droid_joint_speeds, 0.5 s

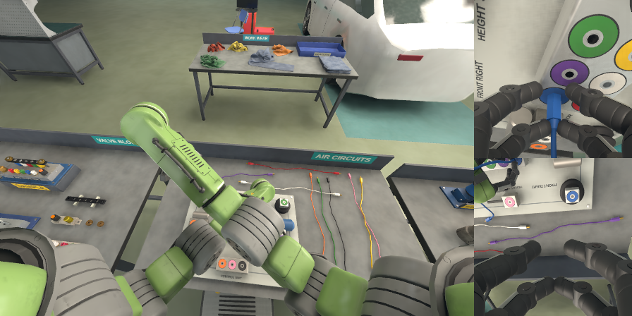R joints -53 20 79 20 42 -149 24, 449 173 415, 28 -12 -95, 15 98 -8, 19, tips 18 -18 147, 18 18 147, -18 7 145, -18 -5 145. L joints -39 -1 62 14 25 -123 98, 391 38 85, -12 48 -87, -97 -26 -1, 19, tips 18 18 146, 18 -17 147, -18 -8 143, -18 11 143. Torso joints 831. Base. Camera 101 3 892, 63 2 -78, 3 -100 0

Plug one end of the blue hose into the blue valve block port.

[-0.01, -0.01, 0.02, 0.00, 0.00, -0.01, 0.01, 0.84, 0.000, 0.000, 0.000, 0.000, 0.000, 0.000, 0.000, 0.000, 0.000, 0.000, 0.000, 0.000, -0.01, -0.05, 0.12, -0.02, 0.05, -0.09, 0.04, 0.85, 0.000, 0.000, 0.000, 0.000, 0.000, 0.000, 0.000, 0.000, 0.000, 0.000, 0.000, 0.000, 0.000, 0.000, 0.000, 0.000]
